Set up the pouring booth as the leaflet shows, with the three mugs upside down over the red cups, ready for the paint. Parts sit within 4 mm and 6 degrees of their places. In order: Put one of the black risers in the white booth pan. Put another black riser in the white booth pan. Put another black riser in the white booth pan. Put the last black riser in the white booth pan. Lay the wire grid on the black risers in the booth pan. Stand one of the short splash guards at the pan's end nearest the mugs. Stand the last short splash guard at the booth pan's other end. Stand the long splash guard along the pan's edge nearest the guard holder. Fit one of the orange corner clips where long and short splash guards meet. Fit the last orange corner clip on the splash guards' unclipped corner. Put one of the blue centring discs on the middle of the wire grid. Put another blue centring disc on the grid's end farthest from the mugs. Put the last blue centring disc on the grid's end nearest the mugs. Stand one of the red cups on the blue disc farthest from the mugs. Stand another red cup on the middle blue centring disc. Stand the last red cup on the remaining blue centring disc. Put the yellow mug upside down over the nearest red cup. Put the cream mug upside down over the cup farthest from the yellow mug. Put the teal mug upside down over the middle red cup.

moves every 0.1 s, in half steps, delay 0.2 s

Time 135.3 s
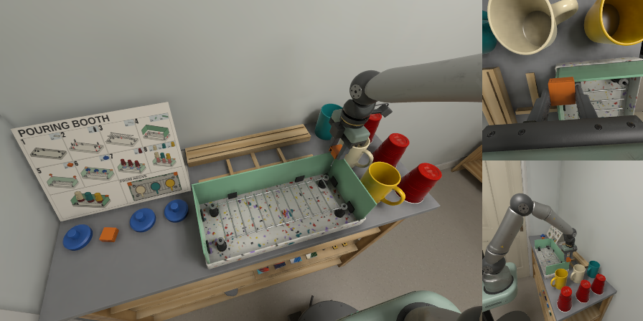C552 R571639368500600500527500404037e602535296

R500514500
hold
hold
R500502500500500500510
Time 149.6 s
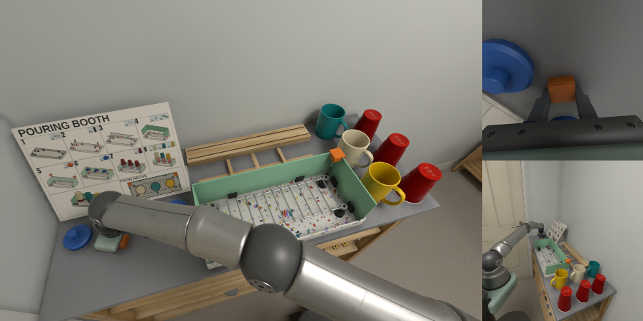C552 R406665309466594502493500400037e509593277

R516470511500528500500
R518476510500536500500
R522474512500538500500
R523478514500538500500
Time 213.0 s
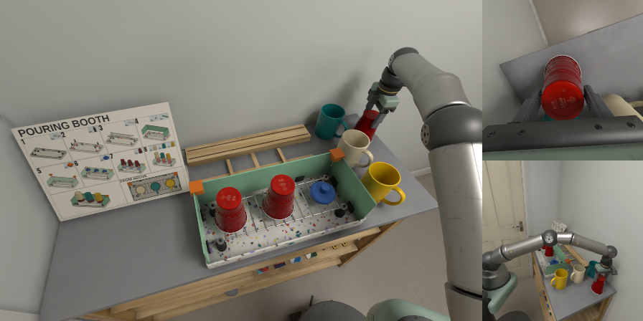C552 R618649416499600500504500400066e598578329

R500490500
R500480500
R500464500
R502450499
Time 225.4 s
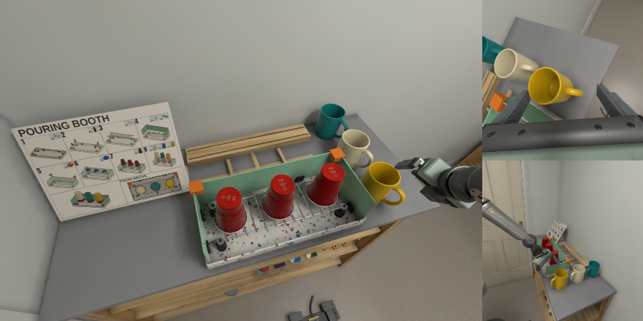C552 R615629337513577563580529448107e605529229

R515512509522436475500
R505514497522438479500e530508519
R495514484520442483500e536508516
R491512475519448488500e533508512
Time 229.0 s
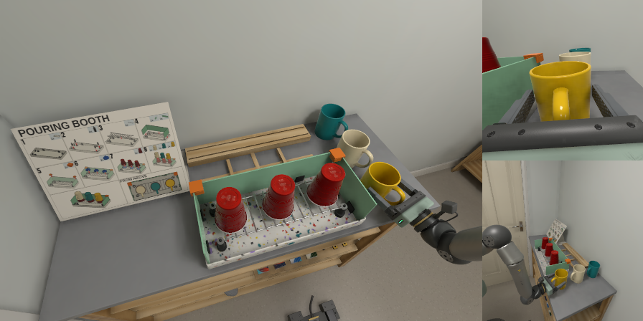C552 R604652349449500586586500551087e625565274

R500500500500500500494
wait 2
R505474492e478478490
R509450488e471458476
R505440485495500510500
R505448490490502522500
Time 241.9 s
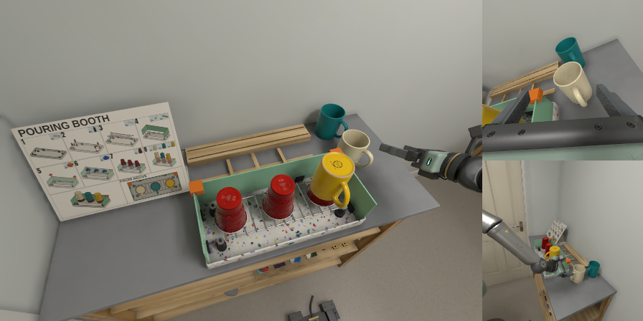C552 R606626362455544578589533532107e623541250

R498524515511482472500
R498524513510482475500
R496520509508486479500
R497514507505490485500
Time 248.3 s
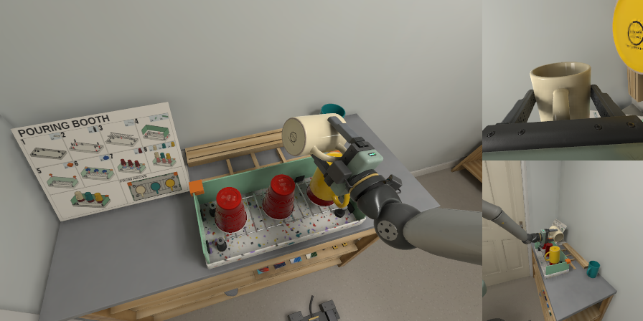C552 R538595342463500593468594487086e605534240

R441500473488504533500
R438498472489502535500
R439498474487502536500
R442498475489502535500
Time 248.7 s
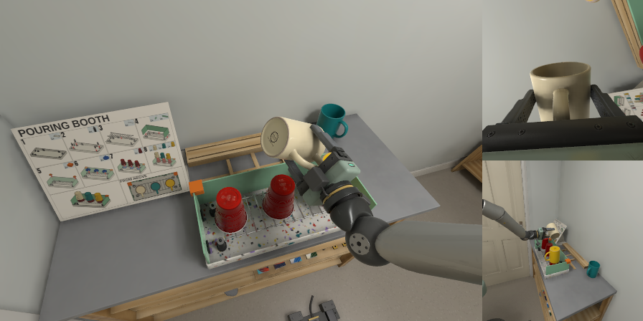C552 R526596337466500594447582480086e602536244

R439500474489502535500
R439504474489502535500e475524532
R439506474489502535500e475528536
R442510475489504535500e470530535
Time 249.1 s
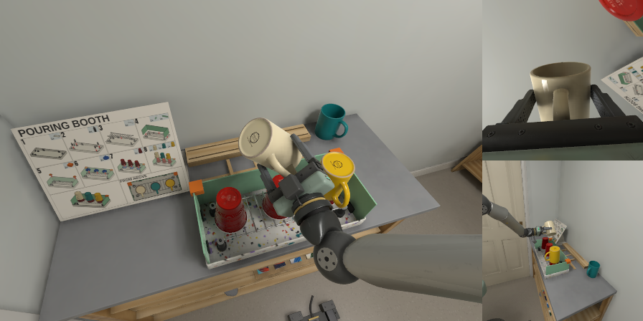C552 R513596331467500595426563474086e596540249

R442514475490502537500e464534534
R444520474489502535500e463538535
R448528476490502534500
R452536480490502534500
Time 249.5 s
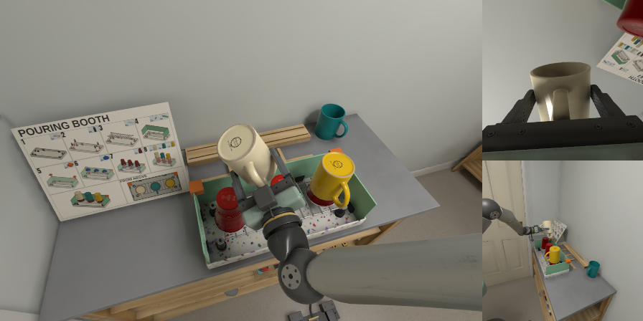C552 R500599326470500595412538472086e589547257

R463544485490502534500
R475546490491502531500
R486540492494502525500
R495530496497502518500e489532523
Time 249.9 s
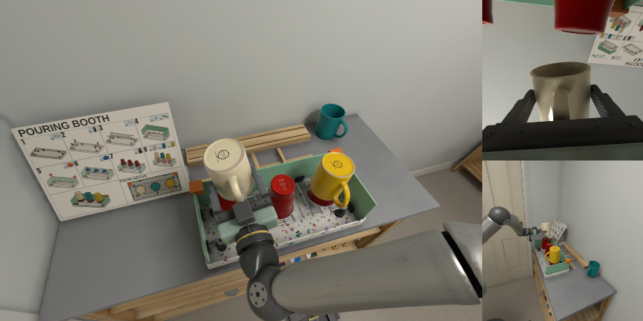C552 R491608322472500596405511472086e581557264

R499516498499500510500
hold
hold
hold
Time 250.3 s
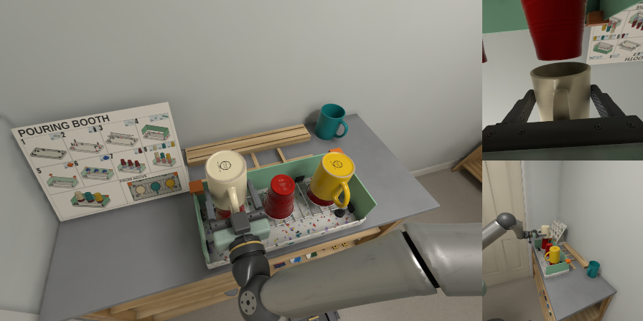C552 R489614321473500596404500473086e579561268

R500510500500500500500
R499526498
R499542498500500500500
R502552499
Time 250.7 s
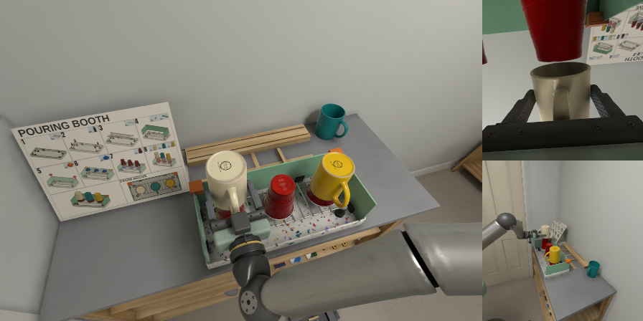C552 R489616321473500596404500473086e578563268

R503558501e485540521
R500558500e485542521
R500550500e484536517
R500538500
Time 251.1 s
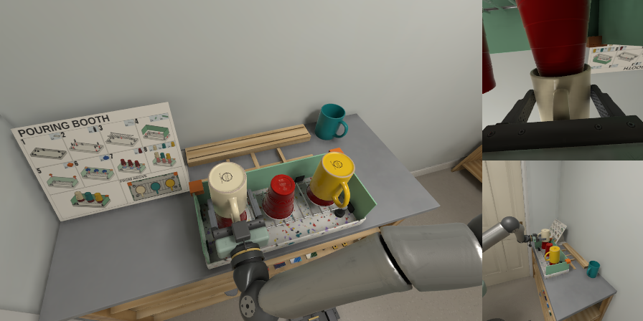C552 R489627321473501596404500473086e575571272

R500526500
R500516500
R500510500
R502508499
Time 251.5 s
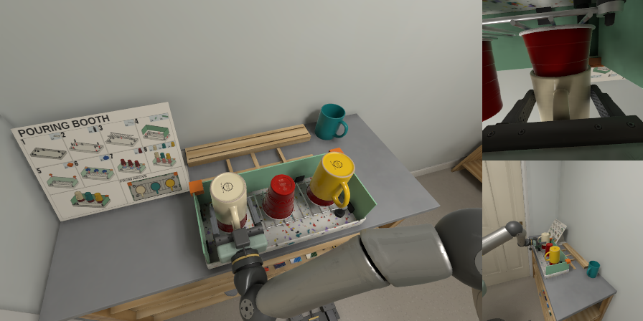C552 R489635321472501596404500472086e572575274

hold
hold
R500498500
hold
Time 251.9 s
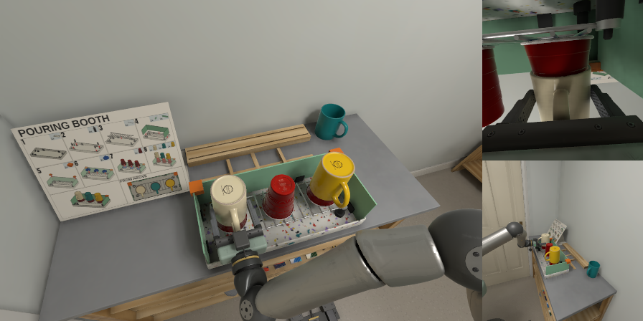C552 R489637321473501596404500473086e572576274

R500500500500500500514
hold
hold
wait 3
R500500500
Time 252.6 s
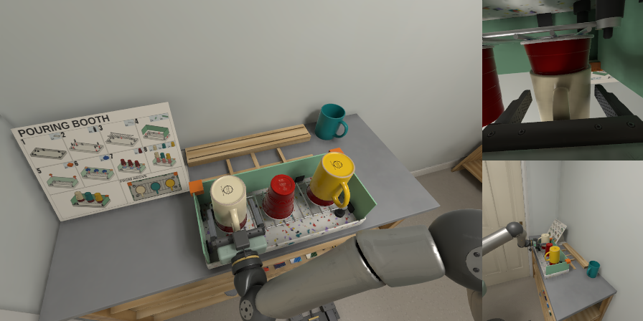C552 R489637321473501596404500473100e572576274

R502498496
R506490475
R513476452
R517454440e512460481
R520434441e522448475
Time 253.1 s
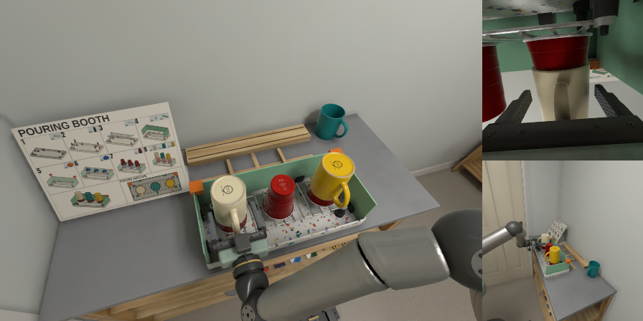C552 R491634316472501596404500472100e572573273

R520416452498500504500e532436468
R518408465495500510500e545432466
R521416480491500520500e550442471
R526428489487500529500e559454478
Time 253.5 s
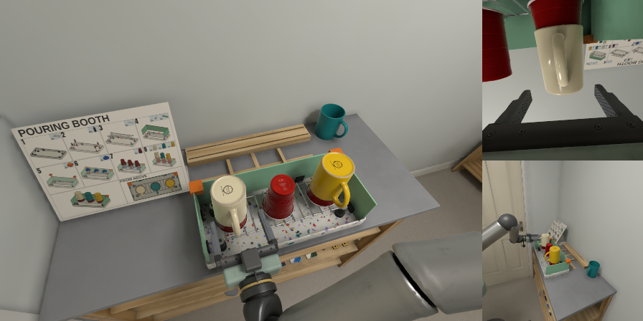C552 R495617305472502596404496472100e580560266

R531434497483500534500e566460481
R537438503483500534500e573462481
R543444509483500534500e576468482
R548450517483500534500e581474483
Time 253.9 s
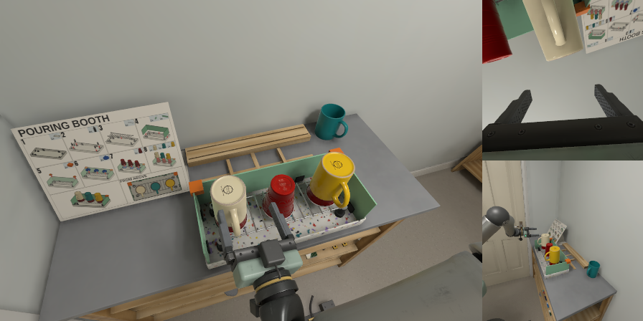C552 R502602304471506596408470474100e594550262

R553456526483500534500e583484486
R555464532485500533500e584492491
R557474535483502534500e584504495
R559480539483502534500e584514500
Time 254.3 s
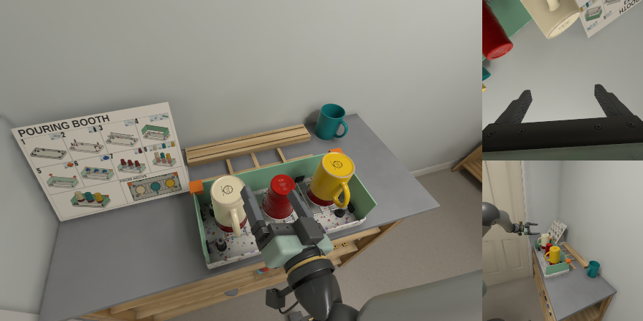C552 R513593309469511594419445480100e612546259

R559486543482502532500e583522505
R558490544482502532500e581530509
R556496545483504534500e577538511
R557498547483504534503e575544511
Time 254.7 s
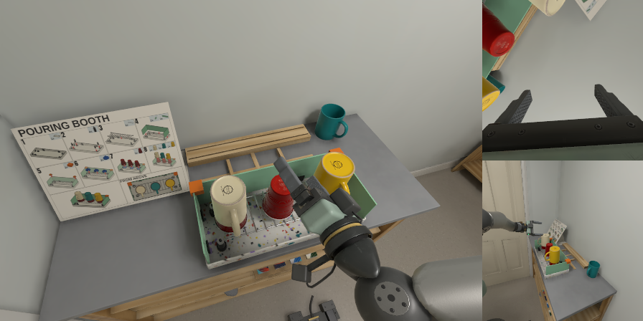C552 R526589318467516593436424491100e631551259

R556502550482504532500e572546510
R556504550482504532500e566548509
R554508549482506532500e564552508
R555510548482506532500e558554507
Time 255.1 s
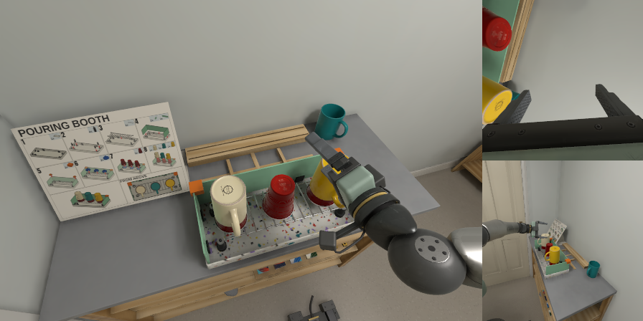C552 R538590328466520592457410504103e646561262

R554510549482506532500e554554504
R554512549481506530500e549554503
R552514550481506530500
R552512550482508532500
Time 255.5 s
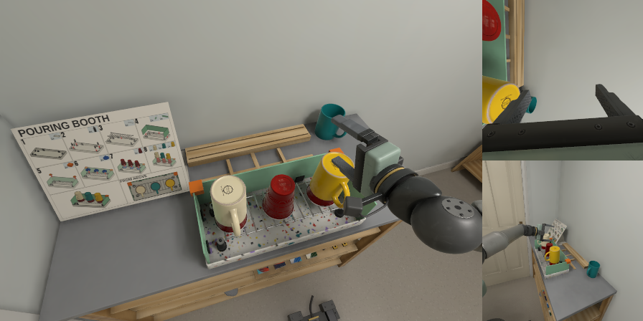C552 R550592339465525590480404519103e658572263

R554512549480508533500
R554514549481508530503e534548498
R555514551481508530500e531550500
R552514550481508530500e525544499
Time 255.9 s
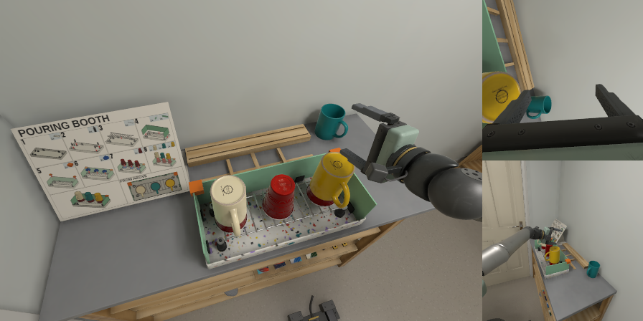C552 R562595350464529588505406533105e666583262

R552514550481510530500e521540499
R551516549481510530500e515540502
R550518551481510530500e510540505
R550520551481510530500
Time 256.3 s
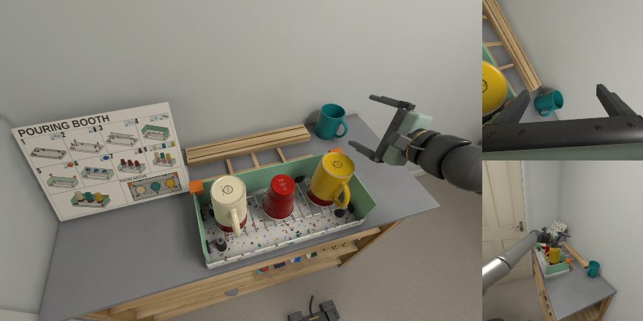C552 R574598361462534586529416546106e671592262

R546524552480512529500
R544526553480512529500
R542530554480512529500e495538515
R540534553480512529500
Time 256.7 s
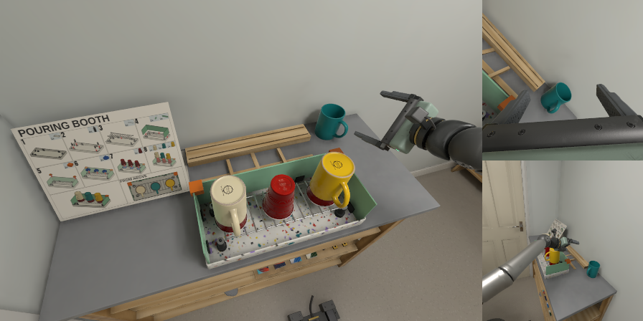C552 R585604375461539584553435555106e672600264

R532538553480512529500
R530542552480514529500
R527546552480514529500
R520550548480514529500e479542523
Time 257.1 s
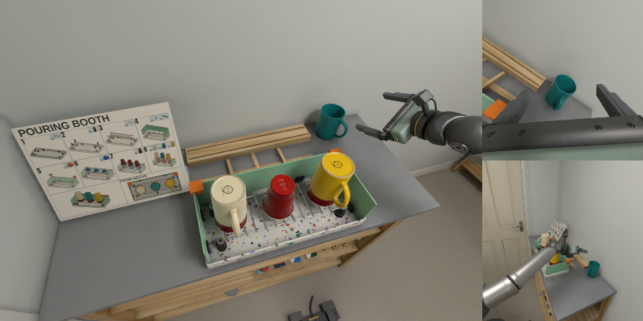C552 R592612385460543581569455557106e670608268

R513556548479516527500e474542523
R507558545479516527500e469536526
R499558540481514526500e470534523
R496554535483514522500e469530522
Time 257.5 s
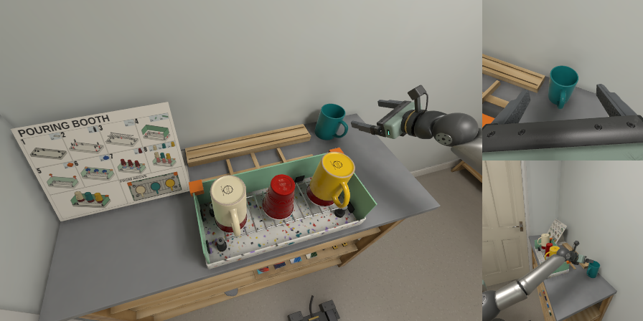C552 R595624395459547579582481554106e664616273

R495544526485512518500
R494532518490510513500
R498518508495506508500
hold
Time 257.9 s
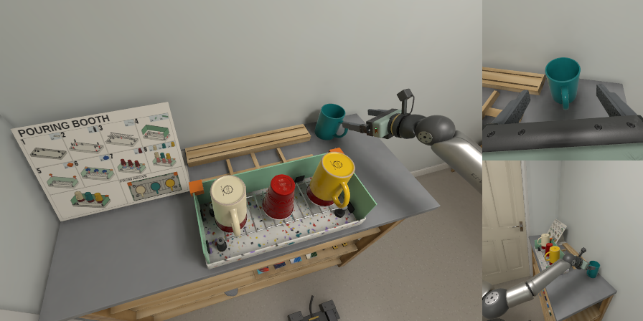C552 R594634402459550577588499547106e658621277

R502498499500500500500
hold
R498502501
R495510508509500504500
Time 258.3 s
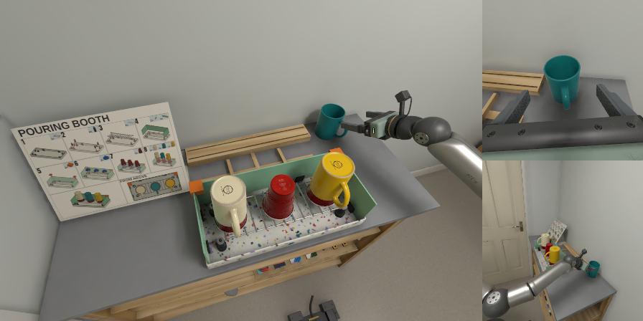C552 R594634402459550577588500547106e658622277

R492522517517500508500
R490534525524500513500
R486538530531500516500
R482542532534502517500
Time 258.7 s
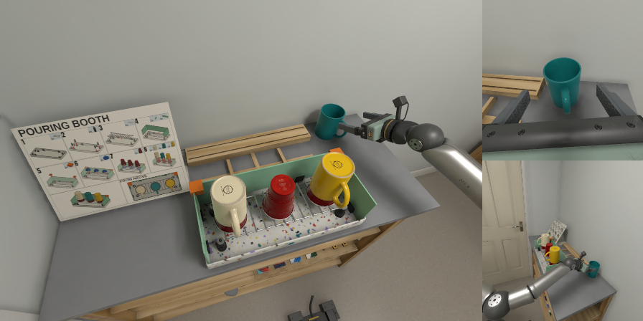C552 R592639405457538582588500547106e657629277

R480544533534502517500
R479542534531500516500
R481538538528500515500
R481528538521502511500
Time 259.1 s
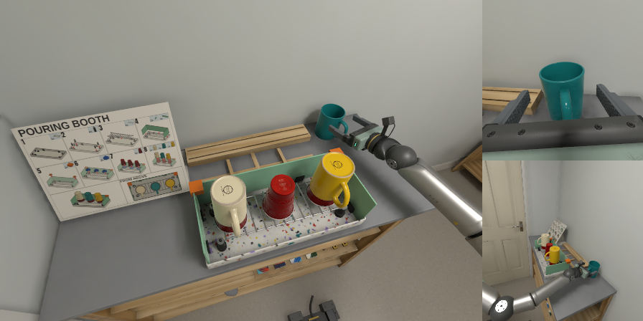C552 R588648412454512588589500546106e651643278

R482516535512502504500
R486506527
R492500521501500502500
R496498512
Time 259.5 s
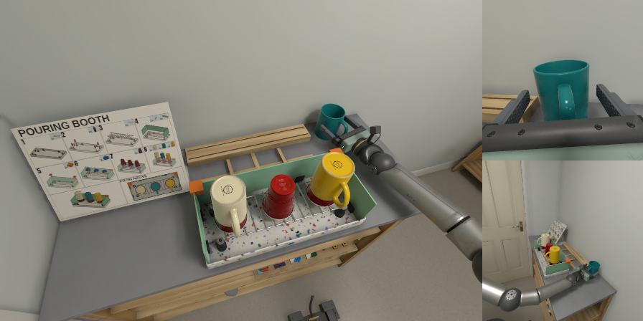C552 R584652420454500589589499546106e641639283

hold
hold
hold
hold
R500502500500500500476
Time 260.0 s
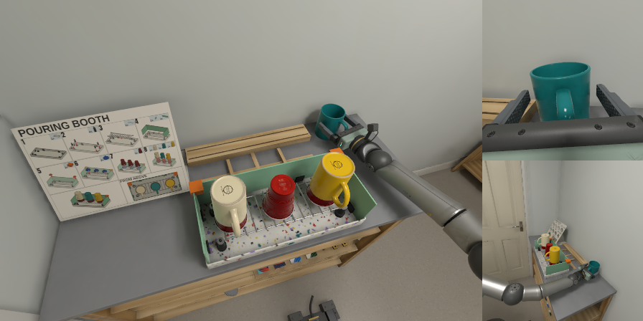C552 R583652421454500589589500546106e639637285

hold
R500500500
hold
hold
R500500500500500500494
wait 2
R505474492
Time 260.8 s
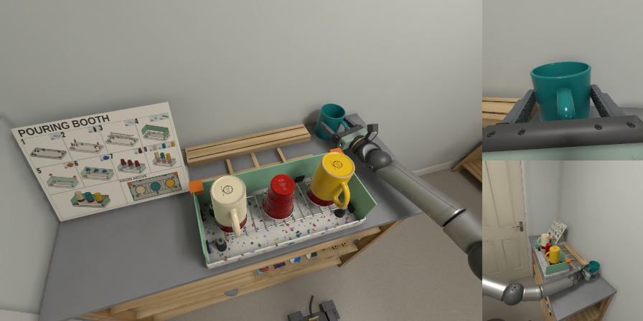C552 R583652421454500589589500546086e639637285

R508446486
R507422477504500495500
R505418474507500489500
R506424475514500480500
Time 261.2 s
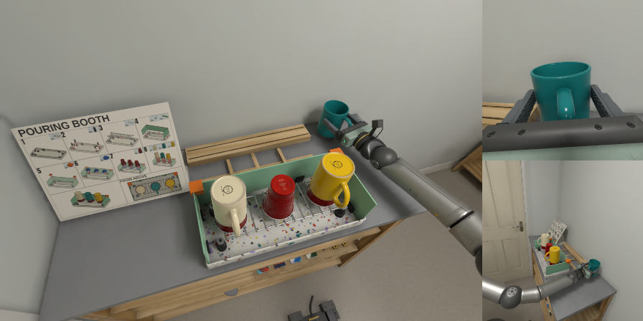C552 R584643418454501589589498546086e644639282

R504434476518500472500
R500444477518502468500
R496444474518502468500
R495446473518502468500
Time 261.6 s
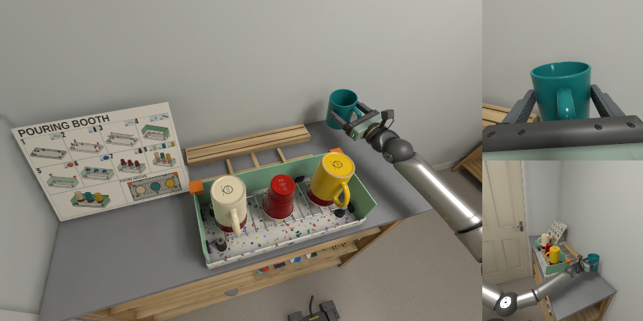C552 R585628413455501589587476544086e648642279

R495448473517500466500
R491450470517500466500e518484496
R490450469518502465500
R486454469518502468500
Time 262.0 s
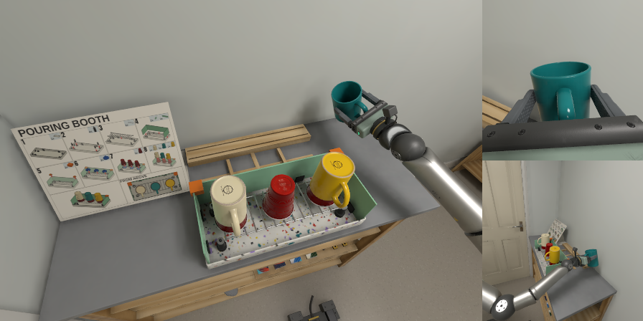C552 R584617407456501590577449538086e653639278

R484454466518500468500
R481460462517500466500
R481462462517500466500
R476464461517500466500
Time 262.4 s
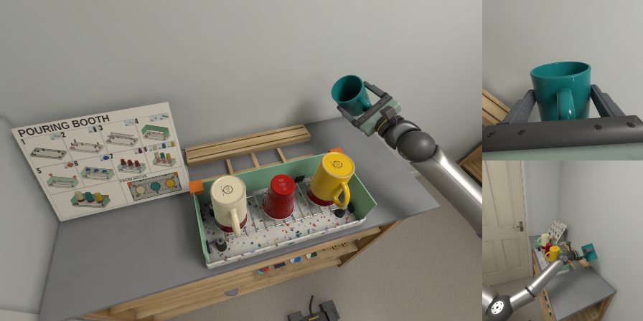C552 R581608399458500591561427529086e657635276

R475468459517502466500
R472470458517502466500
R469474458516500464500e511474495
R469476458514500466500e508472498
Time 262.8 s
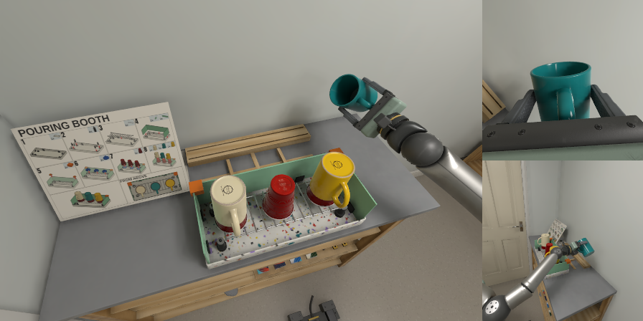C552 R575601390459500591540410518086e660628275

R468480456515502467500e506466499
R467484457517502466500e509464499
R464486456516500464500e504462500
R464490456516500464500e503462498
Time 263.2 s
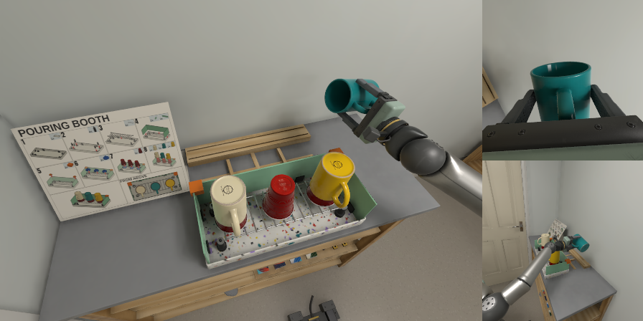C552 R568597381460500592515401507086e662621275

R464492456517502466500
R462496458514502466500
R459496457514500466500
R462498458516500464500
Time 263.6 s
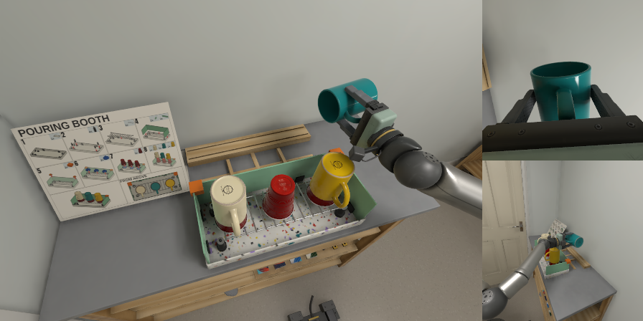C552 R560595371461501592489401496086e661612275

R463498459516502464500e488460503
R462498458516502464500
R460500459514500466500
R462498458514500466500
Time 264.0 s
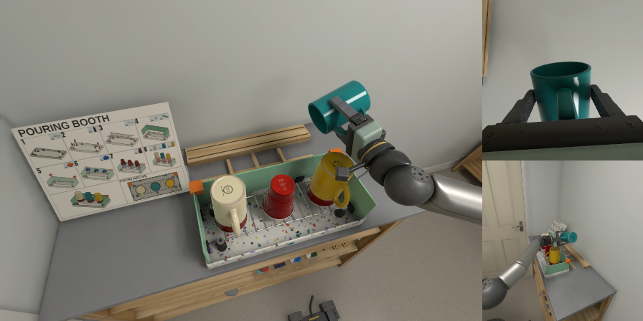C552 R552595362462500593463409485086e659602275

R461500456514502466500
R462500458514502466500e469452503
R460500459516502464500
R460502459516502464500
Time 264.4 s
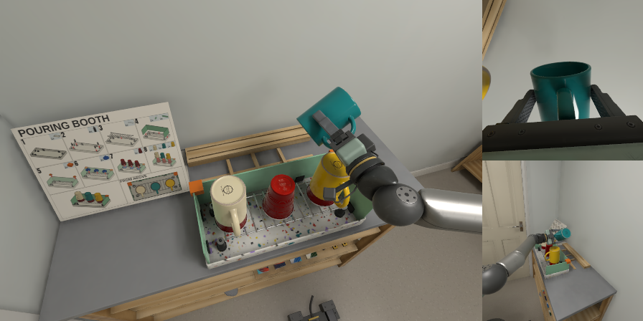C552 R544596352463501593440424477086e653591275

R462506458514502466500
R463510459512500467500
R463512459514500466500e457458498
R464516461513502464500e452464502
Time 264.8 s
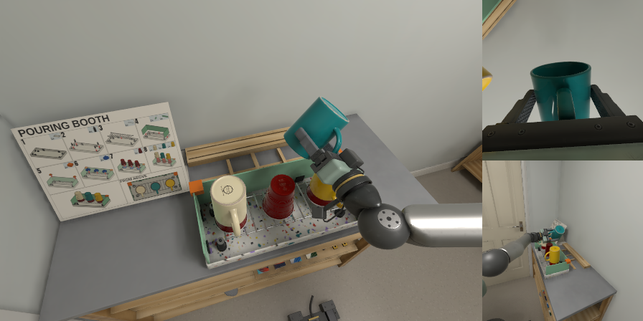C552 R535597343464500593422445470086e644579275

R465522463513502464500
R469528465514502466500
R474534469514502466500
R479540478512502467500
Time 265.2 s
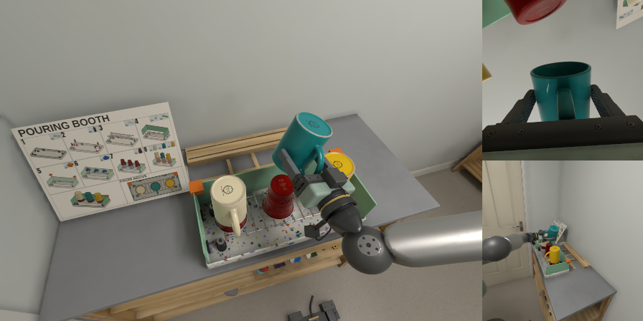C552 R528603335465500594410471467086e633572275

R485542483512502469500e462496507
R492536491509500476500e475504509
R498526497506500482500
R502514499504500491500
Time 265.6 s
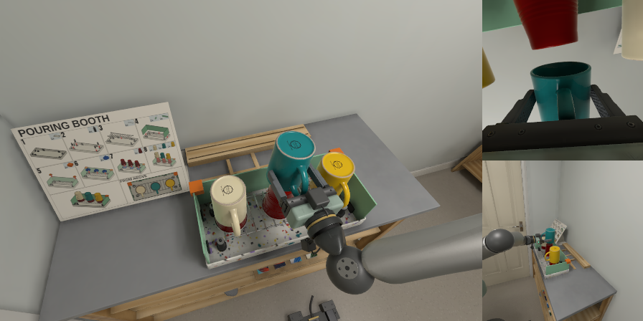C552 R524612331466500594406496466086e625570277

hold
hold
hold
R500510500503502501500
R501524497
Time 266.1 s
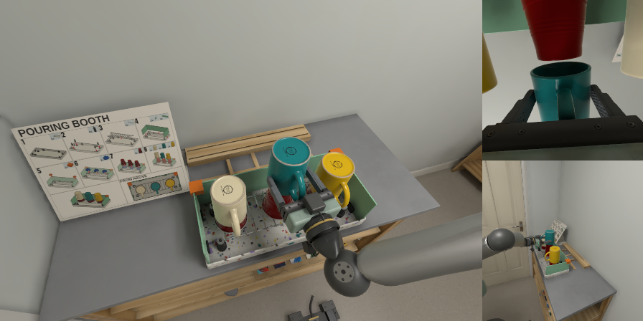C552 R524614331466501594406500466086e624570277

R499540498503502501500
R500552500e489540523
R500558500e491546524
R500558500e488542522
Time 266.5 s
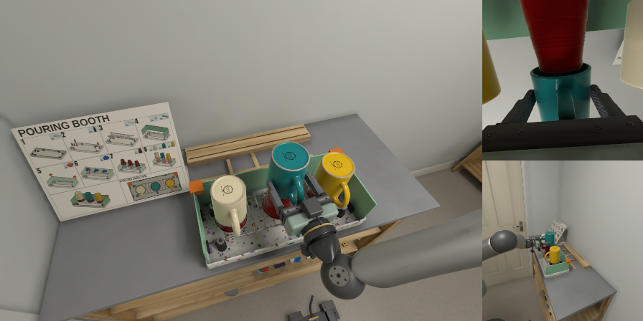C552 R524620331467499594406500467086e621576281

R500550500e487534517
R500542500e492530514
R502526499
R500516500
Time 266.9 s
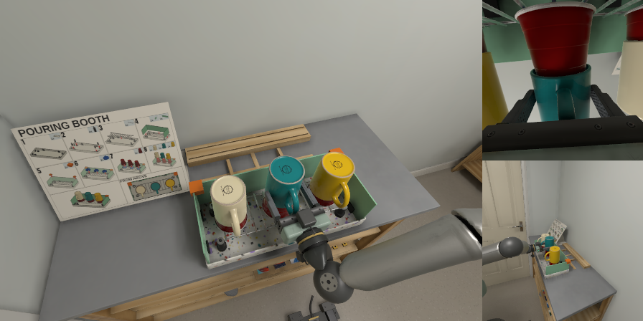C552 R524633331467499595405500467086e618584285

R500510500
R500510500
hold
hold
